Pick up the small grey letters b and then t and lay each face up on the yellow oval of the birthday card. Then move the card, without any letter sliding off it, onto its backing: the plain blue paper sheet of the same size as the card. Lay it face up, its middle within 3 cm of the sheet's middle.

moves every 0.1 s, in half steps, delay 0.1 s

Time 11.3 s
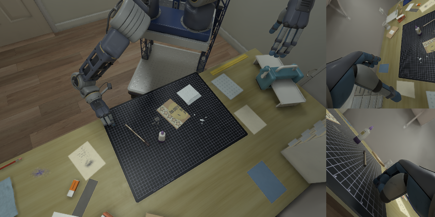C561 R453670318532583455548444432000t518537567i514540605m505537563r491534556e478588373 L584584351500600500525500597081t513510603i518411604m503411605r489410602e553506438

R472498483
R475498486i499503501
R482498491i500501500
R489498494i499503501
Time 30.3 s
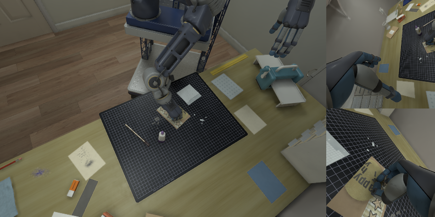C561 R521671332509599508569500427000t515528590i516545592m505537559r491534553e539578395 L584584351500600500525500597081t513510603i518411604m503411605r489410602e553506438

Rt500498500i500502500
Rt500495501i499505500
Rt499490500i498514500m500500501r500500501
Rt499494501m500500502
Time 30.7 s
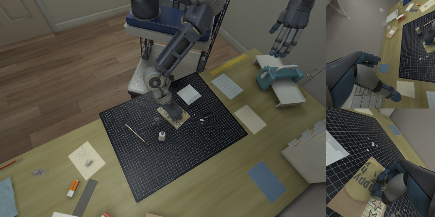C561 R521671332509599508569500427005t515524591i515548592m505537559r491534553e539578395 L584584351500600500525500597081t513510603i518411604m503411605r489410602e553506438

Rt500497500r500500502
Rm500500502
hold
Rm500500501
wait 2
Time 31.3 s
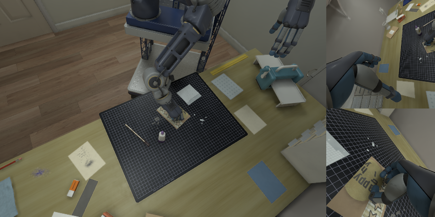C561 R521671332509599508569500427015t514520591i514559592m505537562r491534555e539578395 L584584351500600500525500597081t513510603i518411604m503411605r489410602e553506438

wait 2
R500494503
R500486503
R499478502
R499476502
R499480502
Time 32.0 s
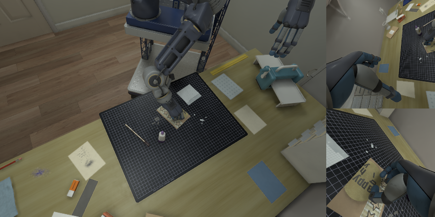C561 R521668332509599508569500427015t514520591i514559592m505537562r491534555e539575396 L584584351500600500525500597081t513510603i518411604m503411605r489410602e553506438

hold
hold
hold
R493498499495502496500
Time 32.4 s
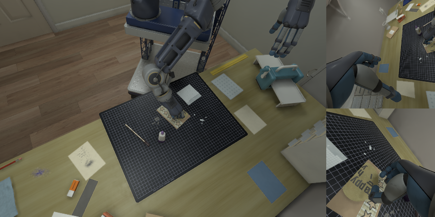C561 R521667332509599508569500427015t514520591i514559592m505537562r491534555e539574396 L584584351500600500525500597081t513510603i518411604m503411605r489410602e553506438

R482496496489506494500
R471494492479510491500e492508491
R460492489471512488500
R451494487470514487500
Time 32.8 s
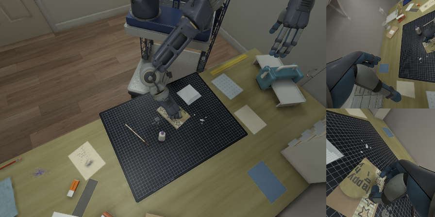C561 R517666330514599497565489425015t514520591i514559592m505537562r491534555e537575394 L584584351500600500525500597081t513510603i518411604m503411605r489410602e553506438

R451492487468516485500
R453494489468516485500
R453494489468516485500e471524475
R454496487470516484500e470532474
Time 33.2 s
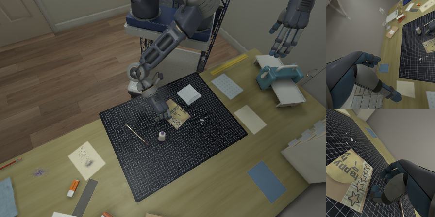C561 R507665327522594473553465423015t514520591i514559592m505537562r491534555e531578389 L584584351500600500525500597081t513510603i518411604m503411605r489410602e553506438

R457496487471514485500e473530476
R466494491476512489500
R475496496484508495500
R488498499492504497500
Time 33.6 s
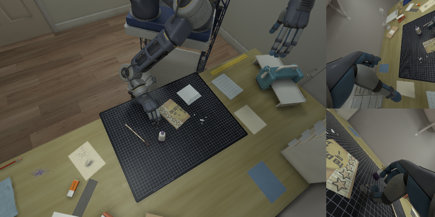C561 R499664324527584453542446427015t514520591i514559592m505537562r491534555e526583385 L584584351500600500525500597081t513510603i518411604m503411605r489410602e553506438

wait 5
R502498501
hold
hold
hold
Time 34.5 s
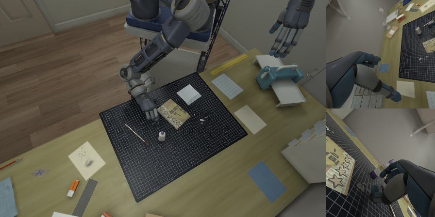C561 R498664323527583452541444428015t514520591i514559592m505537562r491534555e525583385 L584584351500600500525500597081t513510603i518411604m503411605r489410602e553506438

Rt503502501i500503501m500500501
Rt520512502i500514506m499499513r500499506
Rt536528496i501536505m498524538r499507528
Rt538543484i505551493m498568537r496541545
Rt521550474i508542487m499586512r494579527
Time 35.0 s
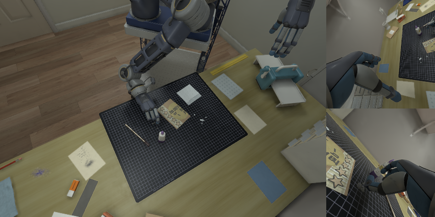C561 R498664323527583452541444428016t542536592i514584599m504545590r491535573e525583385 L584584351500600500525500597081t513510603i518411604m503411605r489410602e553506438

Rt497544473i507524487m500566489r495580498
Rt490528481i504508493r498551480
Rt493511491i501499501m500507495
Rt497495504i495481514m500483510r500497502
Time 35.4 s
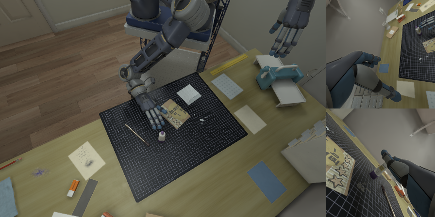C561 R498664323527583452541444428022t551585562i521617585m503623591r485619585e525583385 L584584351500600500525500597081t513510603i518411604m503411605r489410602e553506438

Rt494481512i493455522m500442512r502463518
Rt485469512i494435517m501419484r505426504
Rt475463502i498445506m502435462r506425472
Rt476468496i500468499m502470462r504452458
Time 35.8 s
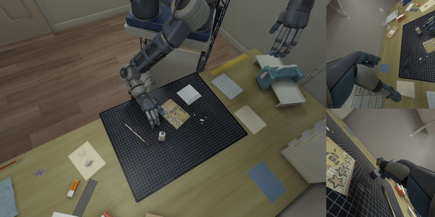C561 R498664323527583452541444428000t536559574i514556608m504543583r490549589e525583385 L584584351500600500525500597081t513510603i518411604m503411605r489410602e553506438

hold
Rt491490497i500496499m500499493
Rt496498498i500498499r500499495
R499500502t498498498i500496499r500500496
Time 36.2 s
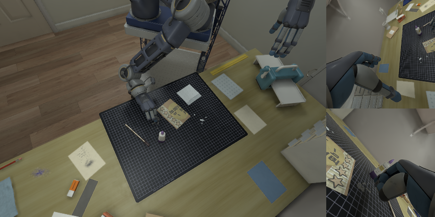C561 R498664323527583452541444428000t519538569i515543606m505537563r492534558e525583385 L584584351500600500525500597081t513510603i518411604m503411605r489410602e553506438

R499504502i500497499
R499510502i500497499
R499516502
R499518502
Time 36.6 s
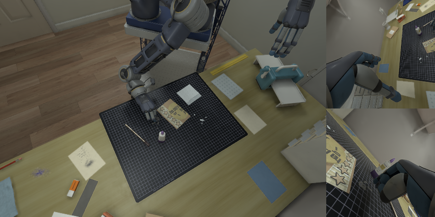C561 R498666323527583451541444428000t518537568i514540604m505536562r492534556e525585384 L584584351500600500525500597081t513510603i518411604m503411605r489410602e553506438

R500516500
R500512500
R499508502i500499500
R499504502
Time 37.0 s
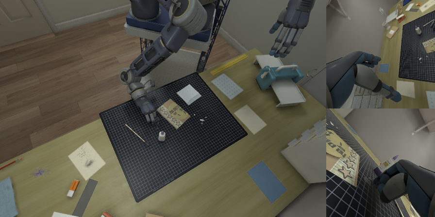C561 R498669323527583452541444428000t518537568i514540604m505536562r492534556e524587383 L584584351500600500525500597081t513510603i518411604m503411605r489410602e553506438

Ri500501500
hold
Ri500501500
hold
R499500502i500501500
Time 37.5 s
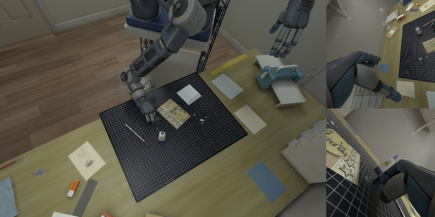C561 R498670323527583451541444428000t518537568i515539604m505536562r492534556e524588383 L584584351500600500525500597081t513510603i518411604m503411605r489410602e553506438

R493500502
R485498503
R475498506
R464500507e479512488
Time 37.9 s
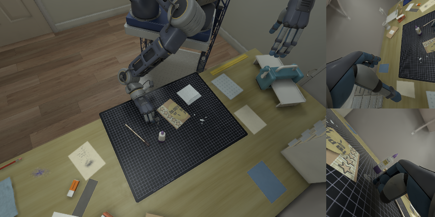C561 R495670324527583451541444428000t518537568i515538604m505536562r492534556e522588382 L584584351500600500525500597081t513510603i518411604m503411605r489410602e553506438

R454500507500498500500e471516485
R443498508e465520483
R432500513500498500500
R423500514
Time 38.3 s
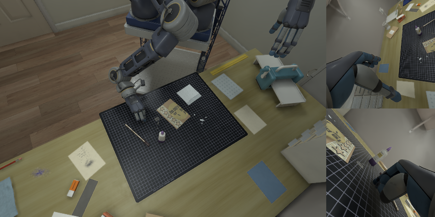C561 R483670325528583452542444428000t518537568i515538604m505536562r492534556e515592379 L584584351500600500525500597081t513510603i518411604m503411605r489410602e553506438

R418500514498496499500i499502501
R420498508e439526480
R424498496500498500500i499503501
R431498481i499503501
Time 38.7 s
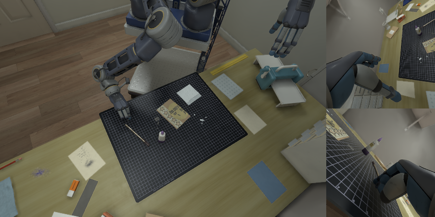C561 R469670327529583452543444429000t518537568i514540605m505536562r492534556e505595375 L584584351500600500525500597081t513510603i518411604m503411605r489410602e553506438

R437498471
R445498467500498500500
R451498469i500499500
R459498475i500498499
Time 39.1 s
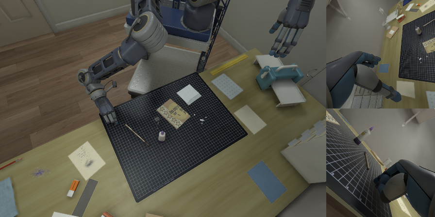C561 R454670320530583453544444429000t518537568i514542605m505536562r492534556e490599373 L584584351500600500525500597081t513510603i518411604m503411605r489410602e553506438

R468498480e473514499
R471498482i500498499
R473498486i500498499
R477498490i500499500
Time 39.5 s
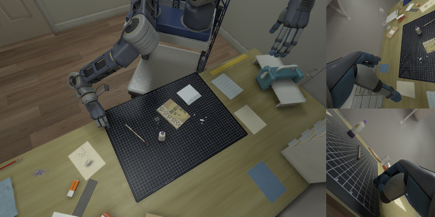C561 R448670316530583453544444429000t518537568i514540604m505536562r492534556e485600373 L584584351500600500525500597081t513510603i518411604m503411605r489410602e553505438

R486498492i500499500
R491498495
hold
R500496500
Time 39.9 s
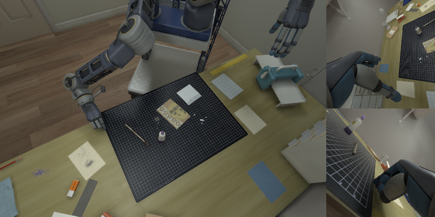C561 R445670314530583453544444429000t518537568i515540604m505536562r492534556e482601373 L584584351500600500525500597081t513510603i518411604m503411605r489410602e553505438

R502488501503500502500
R500480500510500503500i500501500
R500476497520498503500
R502476494529498505500
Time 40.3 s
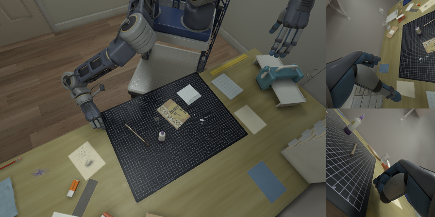C561 R445667314529587459545450426000t518537568i515540604m505536562r492534556e483598373 L584584351500600500525500597081t513510603i518411604m503411605r489410602e553505438

R502476494533498506500i500499500
R502474494535498504500e514486501
R501474496535498507500i500499500e510486500
R501478496531498506500i500501500e503488500
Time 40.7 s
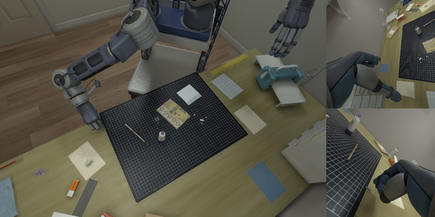C561 R446663314526594480547470417000t518537568i515539604m505536562r492534556e485595373 L584584351500600500525500597081t513510603i518411604m503411605r489410602e553505438

R500482497520498503500e502492501
R500492500512498501500
R502496501504500501500i500501501
hold
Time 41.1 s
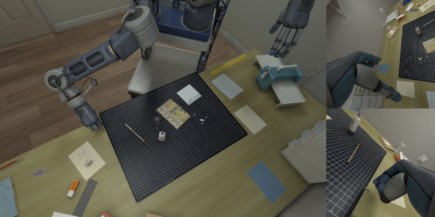C561 R445660313524597494549483415000t518537568i515538604m505536562r492534556e486593373 L584584351500600500525500597081t513510603i518411604m503411605r489410602e553506438

hold
Rt499501502i499503501
Rt499499515i498515504
Rt497484532i497532503
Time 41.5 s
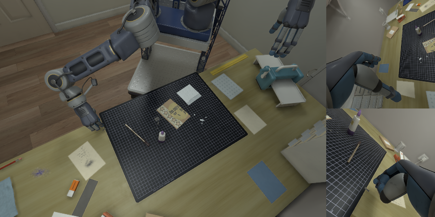C561 R446660313523597494549483414000t518537569i514541605m505536562r492534556e486593373 L584584351500600500525500597081t513510603i518411604m503411605r489410602e553506438

Rt496464534i499541500
Rt496456521i500533498
Rt498468506i500523495
Rt499483499i500511497
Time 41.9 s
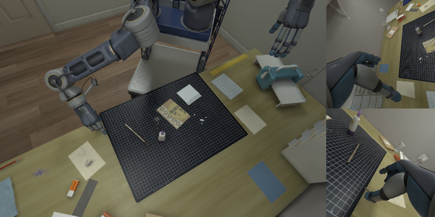C561 R446660313523597494549483414046t513501606i513581606m505536562r492534556e486593373 L584584351500600500525500597081t513510603i518411604m503411605r489410602e553506438

Rt500493498
hold
hold
R500502500504500501500t500507500i500492501
